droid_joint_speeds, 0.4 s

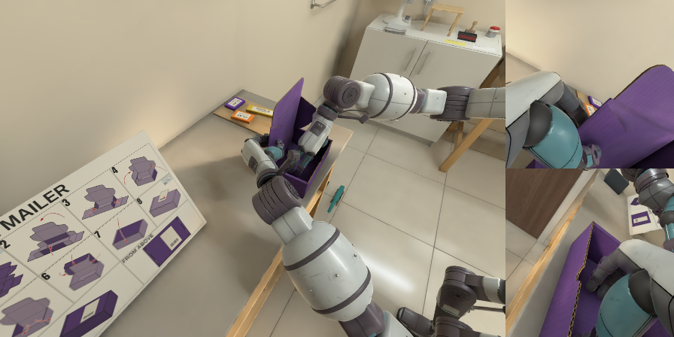R joints 81 28 -55 92 73 -68 -40, 758 15 824, 15 0 -99, 9 100 1, 67, tips 21 15 153, 30 102 155, 6 102 154. L joints 55 24 -13 94 72 -49 39, 840 98 936, 8 -95 -31, -100 -8 0, 3, tips 22 -44 150, 29 -67 152, 6 -68 153. Torso joints 416. Base. Camera 581 588 1416, 38 -56 -74, -82 -58 2

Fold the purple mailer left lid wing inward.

[0.00, 0.00, 0.00, 0.00, 0.00, 0.00, 0.00, 0.39, -0.002, -0.006, 0.000, 0.000, 0.000, 0.000, 0.000, 0.000, 0.000, 0.00, 0.00, 0.00, 0.00, 0.00, 0.00, 0.00, 1.00, -0.002, -0.005, 0.003, -0.001, 0.012, -0.003, -0.001, 0.008, -0.001, 0.000, 0.000, 0.000, 0.000]
